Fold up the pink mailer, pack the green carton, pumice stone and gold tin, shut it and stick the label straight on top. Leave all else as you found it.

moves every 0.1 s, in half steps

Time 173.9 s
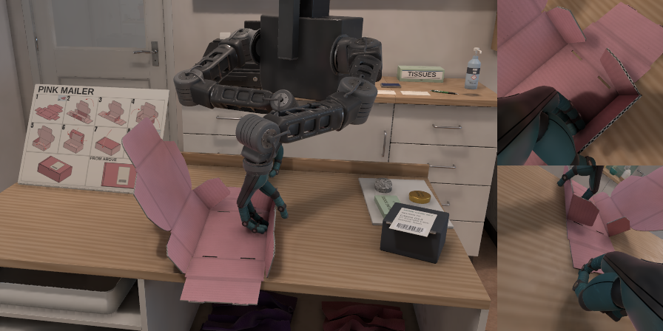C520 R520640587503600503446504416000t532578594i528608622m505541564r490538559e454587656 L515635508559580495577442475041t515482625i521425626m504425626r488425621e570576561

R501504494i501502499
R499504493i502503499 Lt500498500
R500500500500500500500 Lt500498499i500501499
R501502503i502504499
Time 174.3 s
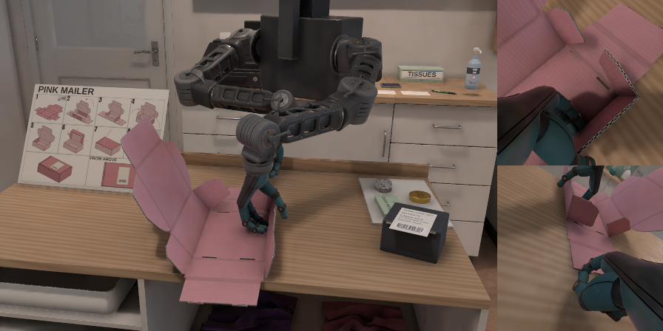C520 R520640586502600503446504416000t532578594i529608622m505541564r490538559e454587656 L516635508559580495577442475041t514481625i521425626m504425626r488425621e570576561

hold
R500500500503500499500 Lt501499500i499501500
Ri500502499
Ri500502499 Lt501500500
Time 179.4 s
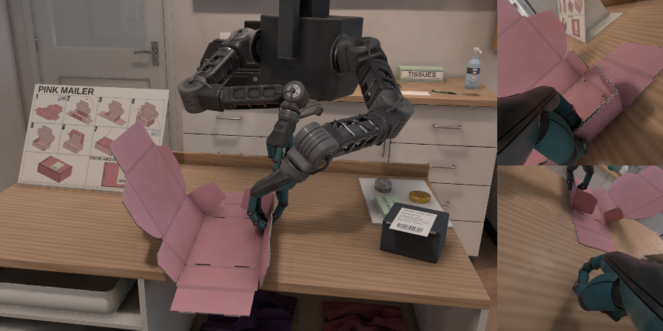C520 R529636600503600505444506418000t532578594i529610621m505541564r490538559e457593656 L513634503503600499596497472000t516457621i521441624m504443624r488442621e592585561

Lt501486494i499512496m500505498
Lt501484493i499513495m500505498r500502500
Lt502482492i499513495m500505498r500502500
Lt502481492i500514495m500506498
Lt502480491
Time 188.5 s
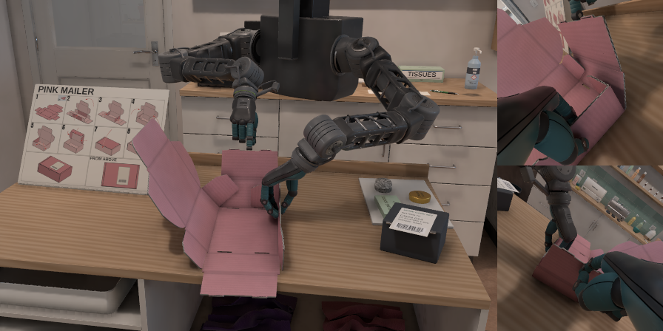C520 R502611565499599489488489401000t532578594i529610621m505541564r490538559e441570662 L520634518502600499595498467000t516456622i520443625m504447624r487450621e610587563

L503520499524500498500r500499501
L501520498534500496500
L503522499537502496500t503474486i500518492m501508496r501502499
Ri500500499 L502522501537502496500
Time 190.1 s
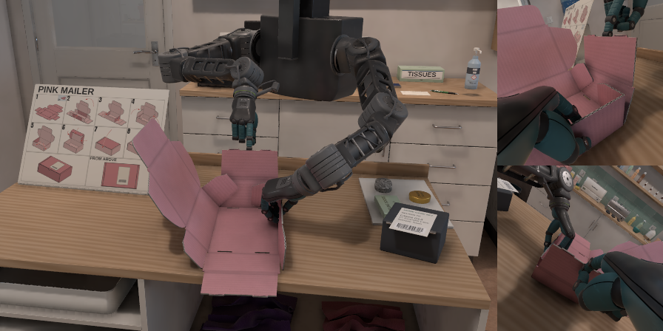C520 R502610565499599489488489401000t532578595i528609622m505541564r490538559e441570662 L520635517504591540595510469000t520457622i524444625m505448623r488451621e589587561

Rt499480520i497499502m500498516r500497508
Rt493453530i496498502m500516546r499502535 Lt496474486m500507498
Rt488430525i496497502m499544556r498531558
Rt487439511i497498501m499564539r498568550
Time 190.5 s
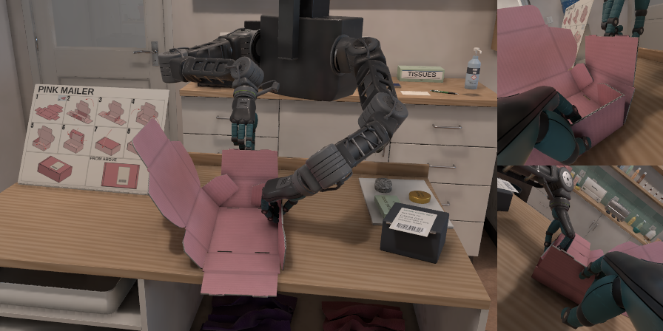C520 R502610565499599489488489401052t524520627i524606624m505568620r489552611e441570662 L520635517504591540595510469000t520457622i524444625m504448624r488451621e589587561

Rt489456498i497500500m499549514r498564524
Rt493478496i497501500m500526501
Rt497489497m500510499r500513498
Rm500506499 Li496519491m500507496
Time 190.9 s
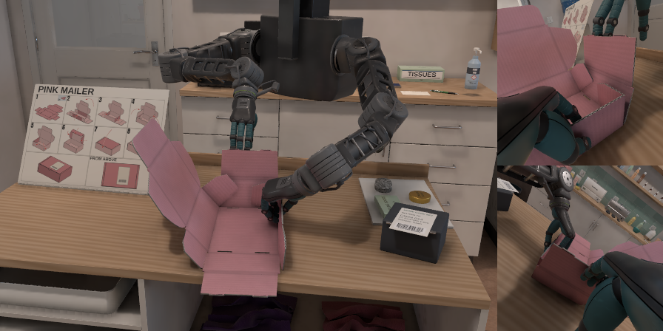C520 R502610565499599489488489401096t515488623i521606624m504605626r487606622e441570662 L520635517504591540595510469000t520457622i524444625m504448624r488451621e589587561

R501500503t500505501i500495501m500500499r500497500
R513496485504494500500t500511501i500484501m500489499r500489500
R530492460507486499500t500515501i500485501r500489500
R530490448507486499500t500507500i500495500m500488500r500489500
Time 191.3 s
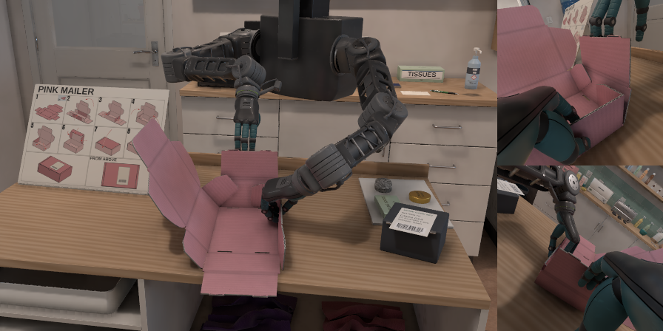C520 R505609560500600492494492400076t515501625i521591625m504595625r488595622e444569658 L520635518504591540595510469000t519456622i521444625m503448624r488451621e589587561

R514496451t500505500i500498500m500494500r500496500 L502516508t496474486
R499500458t500503500i500497500m500499500r500496500
R497504461t500510500i500493500m500499500
R498508462t499501500i500499500r500499500e523494483
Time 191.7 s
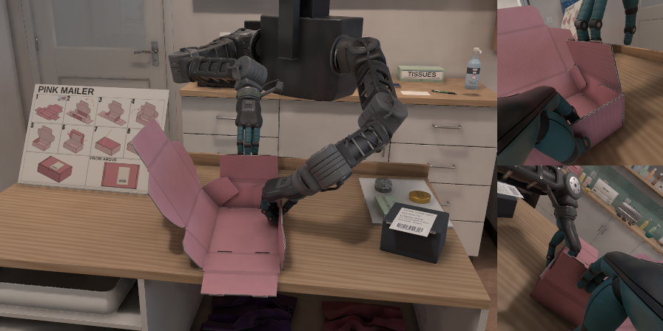C520 R506609551500600493495493400065t515508625i521586625m504589625r488590622e451568653 L520635518504591541595510469000t519456622i521444625m503448624r488451621e589587561

R499512465i500502500e523486483
R497516468t500496500e524482482
R498516471e522488485 Lt495474485m501508496
R497520473m500503501e521498487
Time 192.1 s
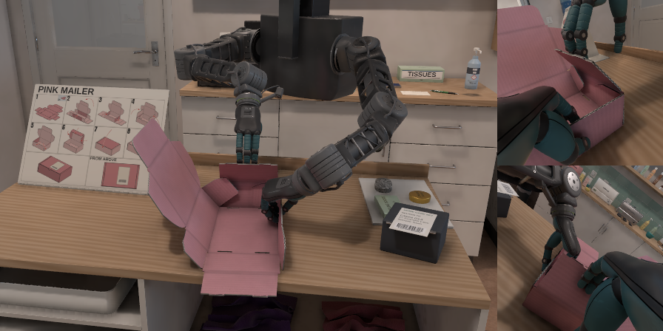C520 R506611544500600493495493400068t515505625i521589625m504587625r488590622e456565649 L520635518504591541595510469000t519456622i521444625m503448624r488451621e589587561

R499520477
R498522483m500502500
R500524488i500503500
R499524493i500504500
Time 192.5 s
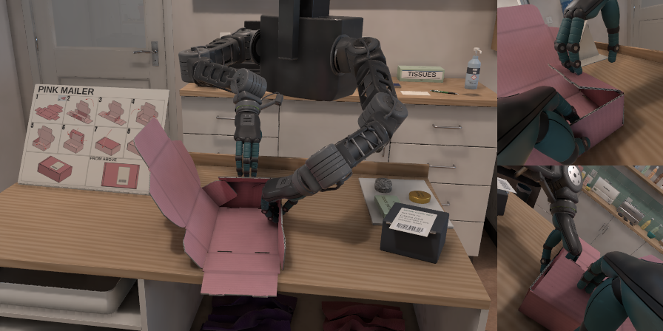C520 R505616540500600493495493400069t515505625i521587626m504589625r488590622e459567647 L520635518504591541595510469000t519456622i521444625m503448624r488451621e589587561

R499526497 Lt494474486
R500526500i500504500
R501526503i500504499
R501522519i500504499
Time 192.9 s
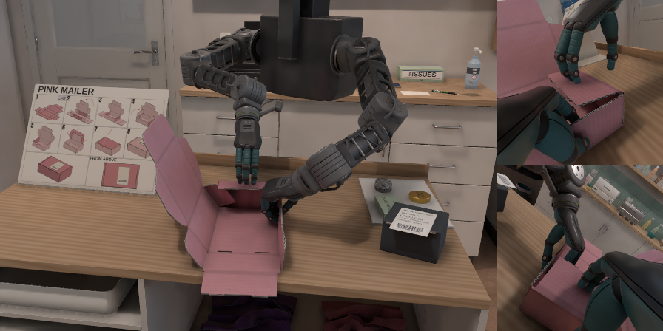C520 R505619539500600492495492400070t515505625i521589625m504590625r488590622e460569647 L520635518504591541595510469000t519457622i521444625m503448624r488451621e589587561

R502516538
R503516555i500501500
R503514559i500498501m500494501
R502512545m500493501
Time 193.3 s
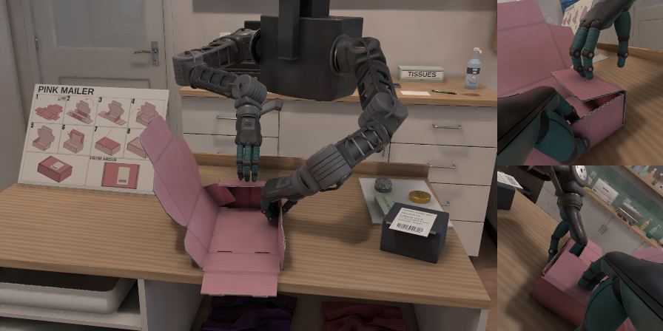C520 R506620547500600491496491401073t515504625i521591625m504593625r488590622e454570651 L520635518504591541595510469000t519457622i521444625m503448624r488451621e589587561

Ri500498500m500493501
Rm500494501
Ri500499500
Rm500496501 Lt493474486m502509496
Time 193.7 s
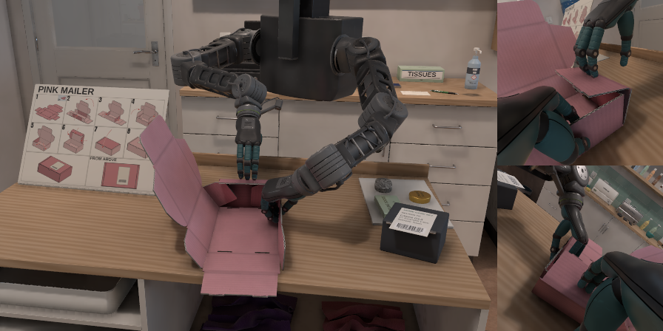C520 R506620548500600491496491400069t515504625i521589625m504589625r488590622e452570652 L520635518504591541595510469000t519456622i521444625m503448624r488451621e589587561

Rm500497501
L503514506t496484493i499512495m501505498r501500500
L502510504t499497499i500502499m499502499r500501500
Ri500502500 L501504503500500500500t500502500i500498500m498499500r500498500
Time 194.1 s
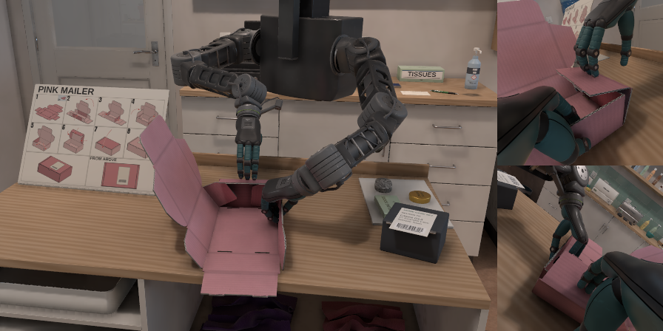C520 R506620549500600491496491400069t515504625i521588625m504588625r488590622e452570652 L520635517504591541595509469000t519458622i521443625m504447624r488451621e589587561

R501512507m500499501 L501500503t499503500i500496500m499496500r500496500
Rm500499500 L500482496496500500500t498508500i500492500m499491500r500488500
L498442480487498499500t497524501i500480500m500478500r500478501
Ri500502500 L497410468477498501500t497540500i500472501m500469501r500467501e528458488
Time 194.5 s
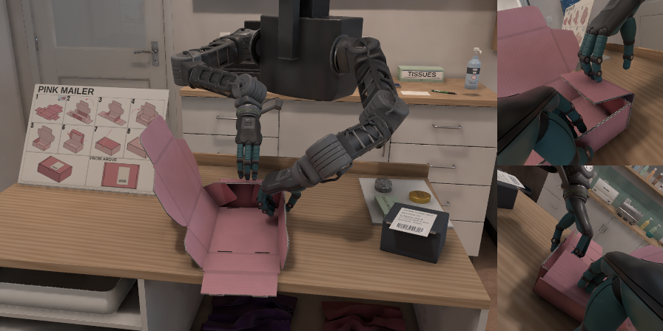C520 R506620549500600491496491400070t515504625i521590625m504588625r488590622e452570652 L520628515504594535595508469031t517475624i521428625m503430624r488432622e590585561

L500400475468496500500t498530500
L496406491463494500500t499513500m501486501r500485499
Rm500500501 L483414509465488501500r499494499
L463422520471480502500
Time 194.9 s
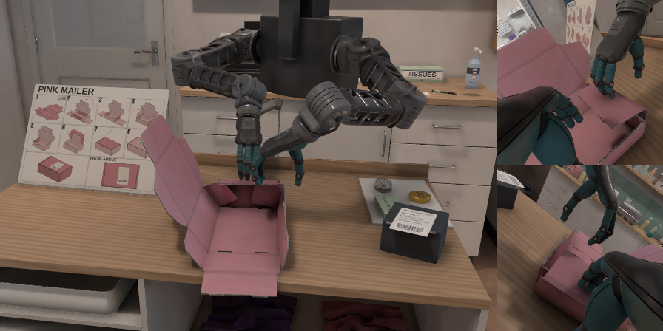C520 R506620549500600491495491400070t515504625i521591625m504588625r488590622e452570652 L518610512502599512597501474071t515496624i521411626m504411625r488411622e600578559

Ri500499500 L439428525481472505500
Ri500498500m500501500 L421434526490468510500
L411438527496466511500
Ri500498500 L409440526496464511500
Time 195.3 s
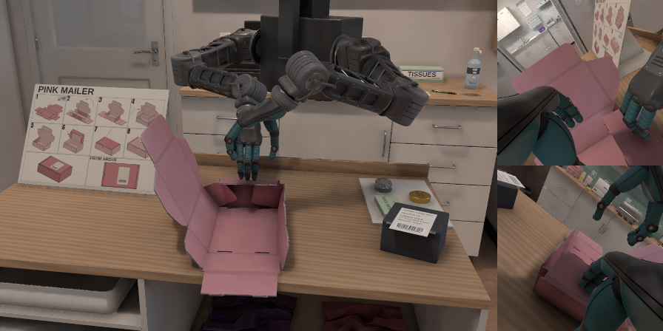C520 R506620549500600491495491400070t515504625i521591625m504588625r488590622e452570652 L504598517496600504600505493070t515496624i521411626m504411626r487410621e600576559

L409438526496464511500
Rm500502501 L412438526494464510500e460478493
Ri500497501 L412438526494464510500e457472494
L412438526494464510500
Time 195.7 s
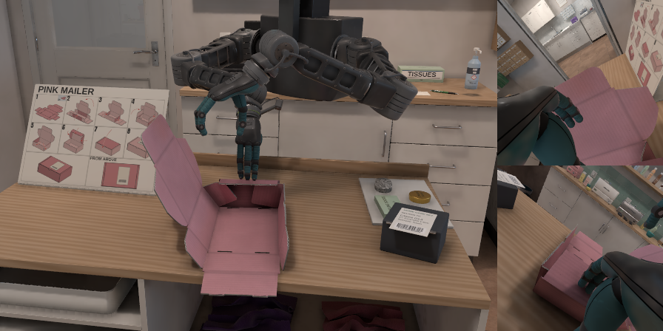C520 R506620549500600491495491400070t515504625i521591625m504588625r488590622e452570652 L483583522487599498597513521070t515496624i521411626m504411626r487410621e592572557

Ri500496500 L411440527496464511500
Ri500496500m500503500 L406446527496468511500
Ri500496500 L400460521495474509500
L394478516497482505500
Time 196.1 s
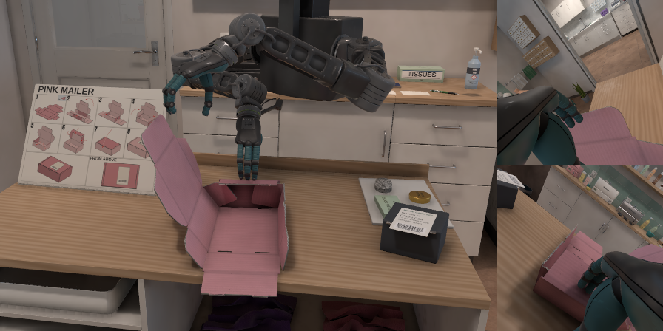C520 R506620549500600492495492400069t515504625i521589625m504589625r488590622e452570652 L463573527482598492590520540070t515496624i521411626m504411626r487410621e578567558

L393500510
L404528507499498502500
L436568503
Rm500503501 L498576499
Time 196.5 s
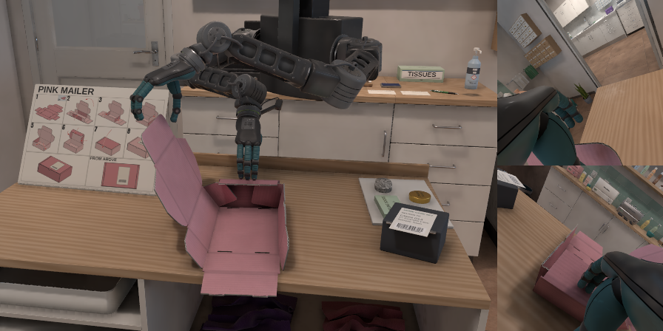C520 R506620549500600492496492400069t515504625i521589625m504589625r488590622e452570652 L447581528482598491589520541070t515496624i521411626m504411626r487410621e561566563

L593532495e599528471
L662478491
Rm499503501 L679462489
Ri500501501 L664476495
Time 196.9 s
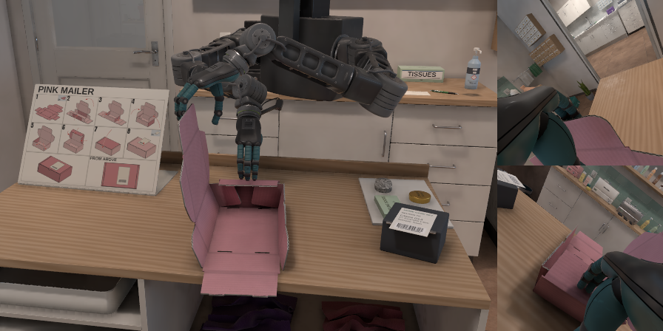C520 R506620549500600492495492400069t515504625i521587625m504590625r488590622e452570652 L472579526481598490588522542070t515496624i521411626m504411626r487410621e586570557

Ri500502500 L653492498
Rm500501501 L633502497
L579504499
Rm500499501 L527500501
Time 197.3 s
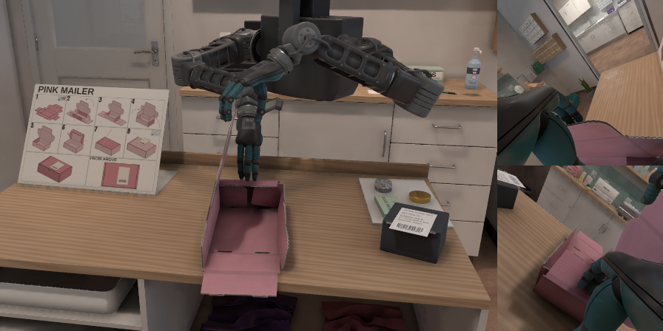C520 R506620549500600491495491400071t515504625i521589625m503592625r488590622e452570652 L497578526481598491589521541070t515496624i521411626m504411626r487410621e609571559

Rm501498501
L500500500
Rm500498500
Rm500498500
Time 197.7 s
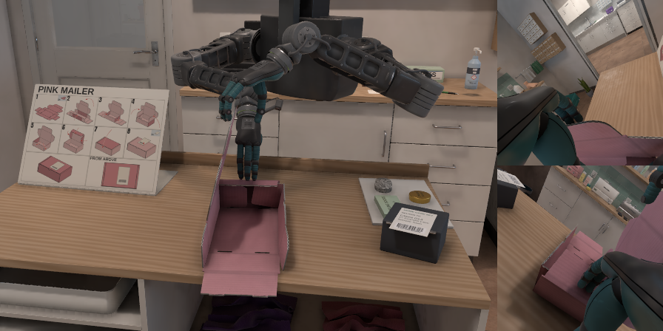C520 R506620549499600492496492400070t515504625i521589625m504591625r488590622e452570652 L497578526481598491589521541070t515496624i521411626m504411626r487410621e609571559

Rm500498501
Rm500498501 L502504501
Ri500501500 Lr501500500
Rm500498501
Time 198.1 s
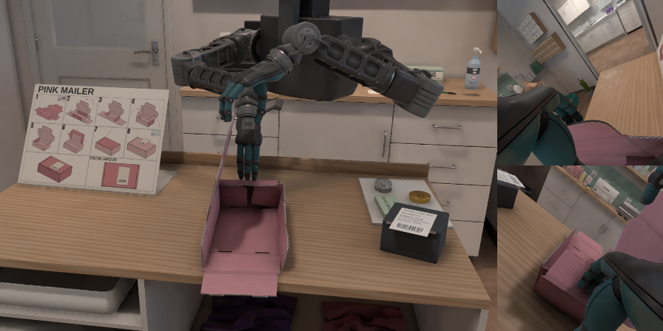C520 R506620549500600492496492400070t515504625i521589625m504590625r488590622e452570652 L497578526481598491589521541070t515496624i521411626m504411626r488410621e609571559

hold
hold
hold
R500508488t500504500i500496500m500494500r500496500 Lt500488500i500510500m500511500r499511500
R499506474i500495500m500495500 Lt500487500i500511500m500512500r499512500
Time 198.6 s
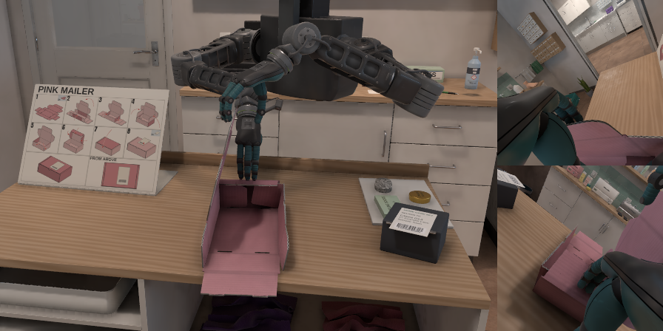C520 R506620548500600492496492400068t515505625i521587625m504588625r488589622e453570652 L497578526481598491589521541065t515493624i521414626m504413626r488412621e609571559

R497506461t500504500i500495500m500495500r500496500 Lt500488500i500511500m500512500r500512500
R498506460503500499500t500504500i500495500m500495500r500495500 Lt500497500r501500500
R498506460t500504500i500495500m500495500r500495500 L500500500t500498500i500504500r500497500
R497508464t500504500i500495500m500495500r500495500 Lt500501500r499500500
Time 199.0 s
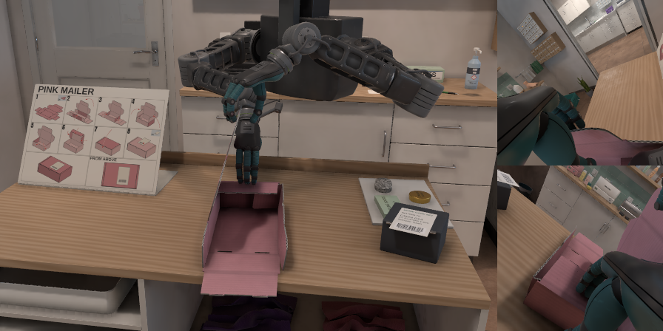C520 R505620540500600493496493400053t515511625i521578625m504580625r488583622e460570648 L497578526481598491589521541043t516483624i521425626m504425626r488419622e609571559

R498512471t500504500i500495500m500496500r500495500 Lt500494499i500505499m500503499r500501500
R500516479t500504500i500496501m500496501r500495500 Lt499498500i500500499m500501500r500505500
R499528486t500504500i500498501m500496501r500495500 Li500499500r500506500
R499540490t500505500i500500502m500497501r500495500 L502494501m500499500r500506500
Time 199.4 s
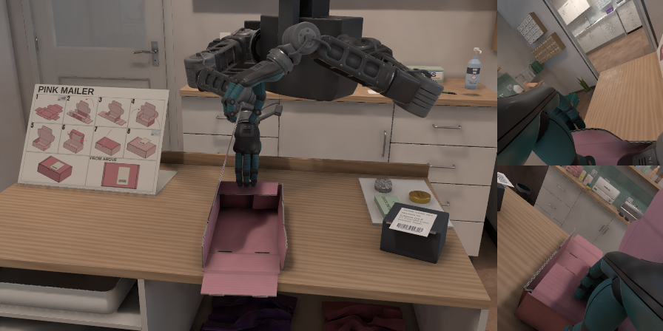C520 R505621536500600492496492400039t515515625i521565624m504573624r488577622e464571645 L497578526481598491589521541039t515480624i521427625m504427625r487421622e609571559

R499550497t500505500i500501502m500496501r500494500 L504460500r500505500
R500550504t500505500i500502502m500495500r500494500 L513428501
R501540510t500505500i501500500m500495500r500494500 L544434500
R500536512t500507499i500496499m500498499r500491500 L577470498500502500500r500499500e566478514
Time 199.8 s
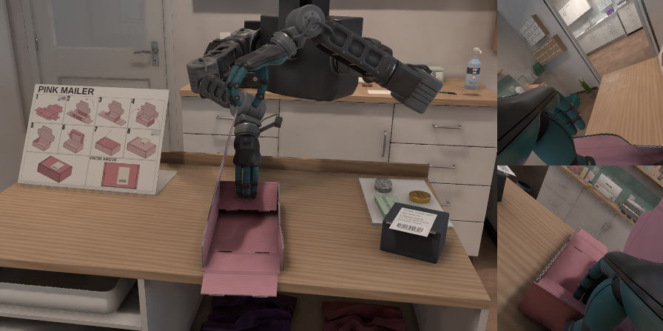C520 R505629535500600493496493400031t515520625i521565625m504567625r488569622e466575645 L500568525481598491589521541040t515481624i521426625m504426625r487427622e609568559

R503534515t500508498i500496499 L589516493500510496500r500498500e579494522
R504530516t500505499i499495499 L574546487501520494500e569500524
R501524514t500505499i500494499m500498500r500498499 L545570482503528490500e533514514
R498520512t500505500i500494499r500498499 L522578478502532488500e510516506
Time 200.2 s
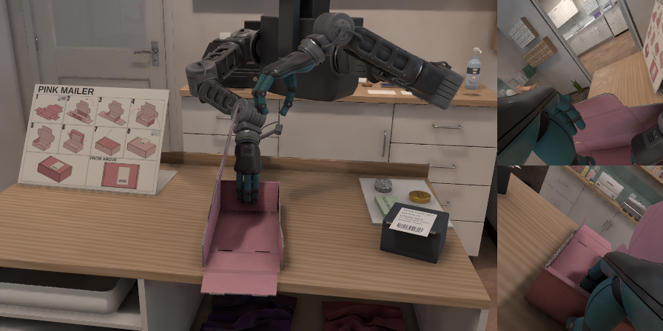C520 R506634537500600493496493400024t515525624i521563625m504566625r488563622e464578647 L515575523484599493594517531040t515481624i521426625m504426625r487425622e623567563

R499514511t500507499i500493499m500497500 L509584480502534488500e489522499
R499516511t501508499i500492498m500497500 L507584479501536487500e481524496
R499514513t501509498i499490497m500497499 L508584482501536487500e477526496
Rt501510498 L508584482501536487500e472520493
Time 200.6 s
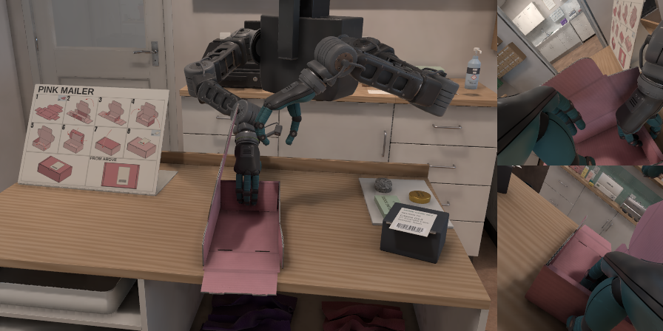C520 R505635538500600492496492400022t515527624i521563625m504564625r488562621e463578647 L517591518492600497599508507040t515481624i521426625m504426625r487425622e619572562

R500510512t501511497i499490497r500498499 L508584482502534488500
R500504509t501512497i500489497 L508584482501534489500
R500500509t501513497m500497499 L507588483501532489500
R499494506 L507596483500530488500
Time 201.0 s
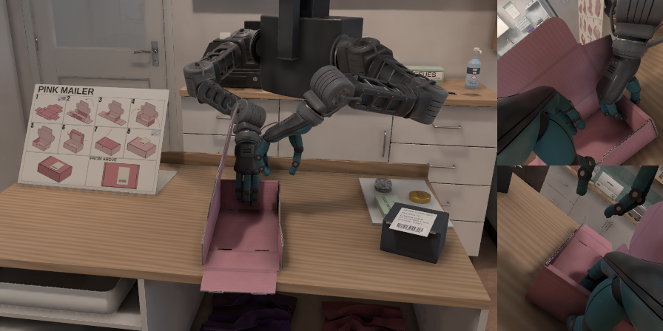C520 R505635539500600493496493400021t515527624i521562625m504563624r488562621e463578648 L519609514499600499599500483040t515481624i521426625m504426625r487425622e613577561

R501490503t501517496i499487496m500495499 L504602489500520491500
R500488500t501519495i499486496m500495499 L501602494500512496500
R502490501t502520494i499485496m500495499r500498500 L502594497
R500494500t502522493i499484495m500494498 L501582498
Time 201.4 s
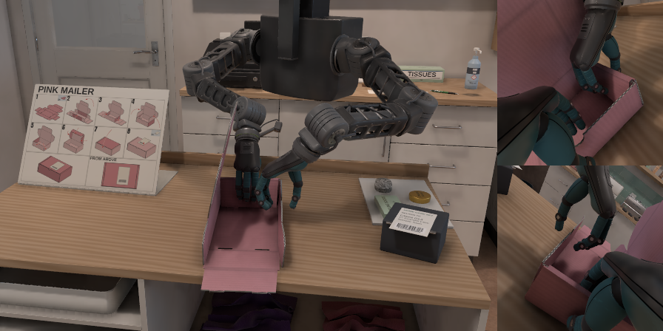C520 R505633539500600493496493400020t515527624i521561626m504562625r488561621e462577648 L520629513504600500596496473040t515481624i521426625m504426625r487425622e608583562

R500496500 L500568500
Rt502524492i499483494m500494498r500497499 L500556500
Rt503526491i499483493 L500544500
Rt503528490i499481492m500492497 L503536499e499504502
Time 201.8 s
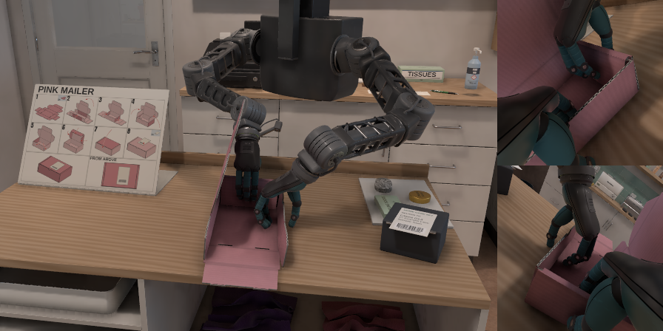C520 R505633539500600493496493400019t515527624i520560626m504561625r487561621e462577648 L520639513502600500596498473039t515481624i522427625m504427625r487425622e607587563

Rt504530489i500480492 L504534500
Li499497501m500497501
Rt504531488m501493497 Li498497501
Rt504532487r500498500 Li498496502m499496502
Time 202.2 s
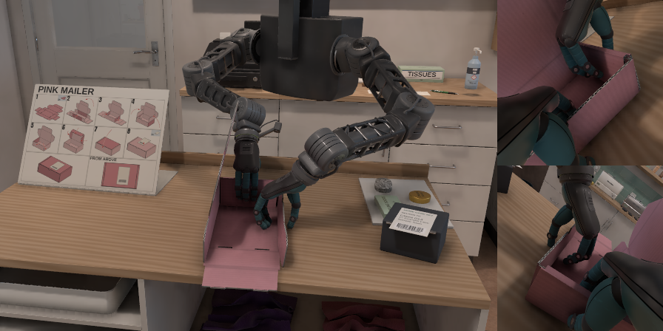C520 R505634540500600493495493400012t515529624i522556625m504557624r487558620e462577648 L519639512500600500596500473038t515481624i522429624m504428624r487425622e607587563

Rt504533487i498482492m501493498 Li498495502m499495502
Rt504533486i498481492r500498500 Li498494502m500494502
R504494498m500494498r501498500 Li499493502m500494502
R504504498t505532485i499481492m500493497r501498499 Li499492502m500494502
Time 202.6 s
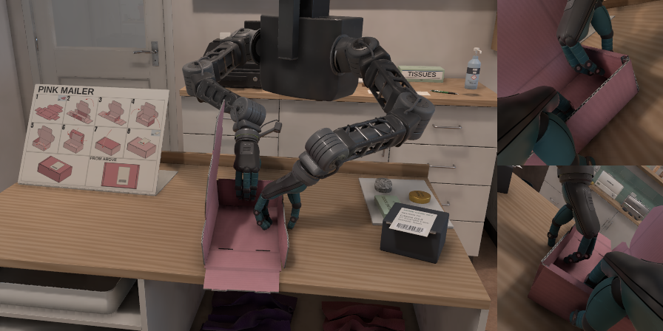C520 R505634539500600493495493400004t514534623i518552624m505554623r488556620e462577648 L519639512500600500596500473038t515481624i520429624m504427624r487425622e607587563

R501514498t506534484i501481491m500492497r500498499 Li500492502m500494502
R503520499t507535483 Li500491502m500494502
R503528502m500494497
R503534502 Li500490502
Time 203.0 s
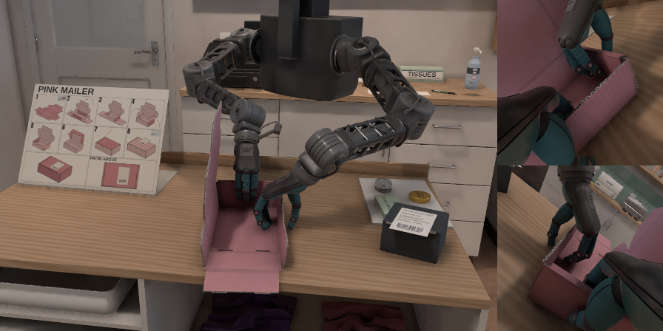C520 R505635539500600493495493400003t514533624i521550624m504552623r488554619e463578648 L519639512500600500596500473038t515481624i521429625m504427625r487425622e607586563

R503536502 Li500489502m500493502
R502538504
R502536504 Li500488502
Li500488502
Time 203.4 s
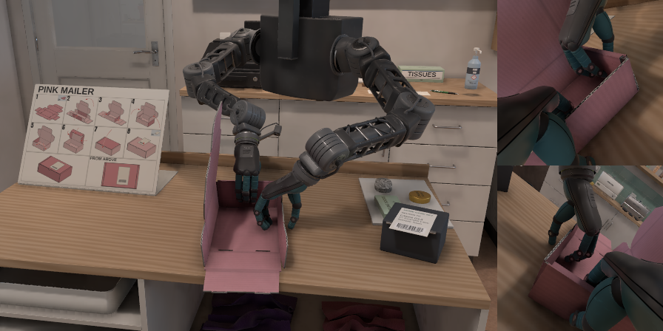C520 R505635539500600493496493400003t514532624i521550624m504551622r488554619e463579648 L519639512500600500596500473039t515481624i521428625m504426625r487425622e607586563

Li500487501m500494502
hold
Li500487501
Li500486501
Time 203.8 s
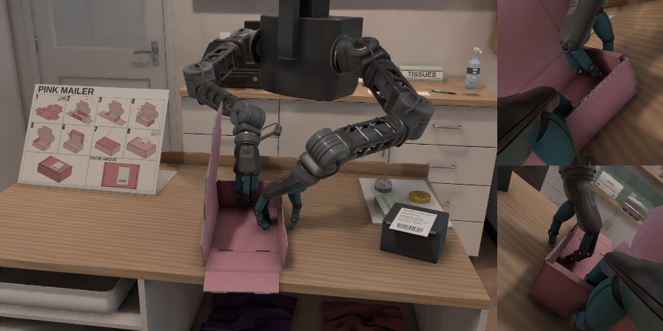C520 R505636539500600493496493400003t513532624i521550624m504551622r488554619e463579648 L520639512500600500596500473040t515481624i521428625m504425625r487425622e607587563

Rt505534486i499485492
R502528504t502516495i500493497m500498499
R502524504t500499500i500501500m500501500 Li499486501
R501518505t500498500i500503500m500503500r500503500 Li499485501m499496502
R500502504t501497499i500505500m500505500r500505500
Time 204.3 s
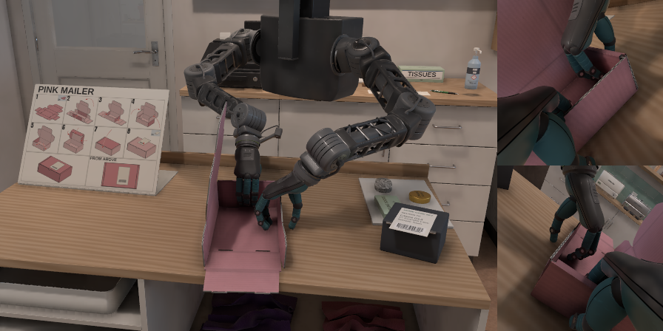C520 R506637539500600493496493400008t513529624i521551624m504552622r488555619e463580648 L520639512500600500596500473041t515481624i521426625m504423625r487425622e608587563

R498490503t502490500i500518501m500515502r500510501
R498486503t502488500i500520501m500516502r500512502 Lm499498502
R499462506t501494501i500514501m500512502r500511502
R499428506t501500500m500506501r500507501 Lm499499502
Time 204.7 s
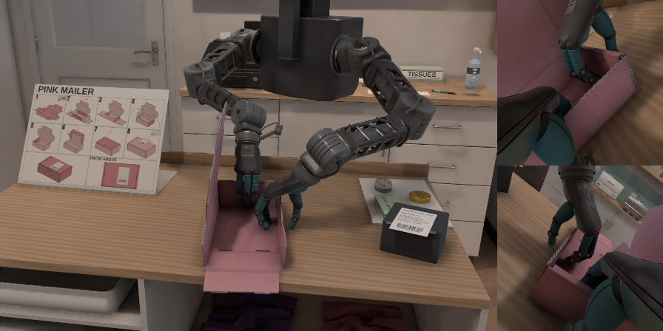C520 R506633539500600493496493400036t515519624i521571625m504569624r488568621e463578648 L520639512500600499596499473042t515481624i521426625m504423625r487425622e608587563

R499402511t500503500m500503501r500504500e479450500
R498398520t500502500 Lm500500503
R500416528
R501438531 Li501487501
